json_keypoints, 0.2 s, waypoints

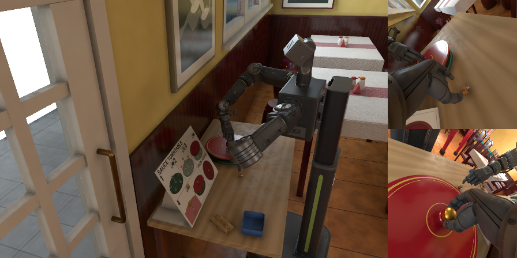R 410 8 90, 1 -2 -100, -69 72 -2, 25, tips 12 20 104, 21 57 105, 5 57 105, -8 34 49, -18 34 44. L 269 191 64, 0 0 -100, -23 97 0, 24, tips 12 -14 105, 13 -65 105, 5 -37 62, -8 -34 56, -18 -33 50. Base. Camera -182 1426 994, 44 -76 -47, -87 -49 -3
{"right": {"points": [409.0, 10.5, 209.7, 425.1, -7.6, 90.0, 394.2, 24.6, 89.3], "thumb": [11.7, 19.8, 104.2], "index": [20.5, 57.3, 105.4], "middle": [5.5, 56.9, 105.2], "ring": [-8.4, 34.1, 48.9], "little": [-18.0, 33.8, 44.2]}, "left": {"points": [269.3, 191.2, 183.7, 264.3, 213.1, 63.8, 274.3, 169.9, 63.7], "thumb": [12.3, -13.9, 104.8], "index": [13.1, -64.7, 105.1], "middle": [5.3, -36.9, 62.0], "ring": [-8.1, -34.1, 55.5], "little": [-18.3, -33.0, 50.0]}, "base": [0.0, 0.0, 0.000]}

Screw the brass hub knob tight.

{"right": {"points": [408.5, 7.8, 211.2, 412.5, -6.6, 91.3, 405.3, 22.3, 91.2], "thumb": [14.8, 35.8, 100.4], "index": [19.1, 49.5, 103.4], "middle": [4.9, 49.1, 102.5], "ring": [-8.4, 34.6, 48.0], "little": [-17.8, 34.2, 43.8]}, "left": {"points": [269.2, 191.5, 183.4, 264.2, 213.4, 63.4, 274.2, 170.1, 63.3], "thumb": [12.4, -13.8, 104.8], "ring": [-8.2, -34.2, 55.6], "little": [-18.0, -33.1, 49.3]}, "base": [0.0, -0.1, 0.000]}
